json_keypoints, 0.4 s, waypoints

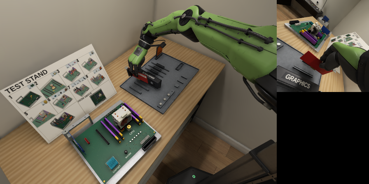R 147 -695 126, 8 -5 -100, 90 43 5, 0, tips 14 40 124, 24 51 126, 6 52 125, -10 43 56. Base. Camera 390 -117 730, -25 -57 -78, -91 41 0
{"arm": {"points": [137.0, -689.0, 245.6, 138.0, -699.5, 125.7, 156.0, -691.0, 126.7], "thumb": [14.4, 39.5, 124.1], "index": [23.6, 50.8, 125.7], "middle": [6.0, 51.7, 125.3], "ring": [-10.0, 42.9, 55.9]}, "base": [0.0, 0.0, 0.000]}

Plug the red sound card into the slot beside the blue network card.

{"arm": {"points": [267.6, -671.3, 327.2, 270.1, -655.8, 207.7, 287.8, -646.0, 211.1], "thumb": [16.6, 54.4, 118.8], "index": [22.1, 43.7, 123.2], "middle": [5.4, 44.7, 121.8], "ring": [-9.9, 42.1, 56.6]}}
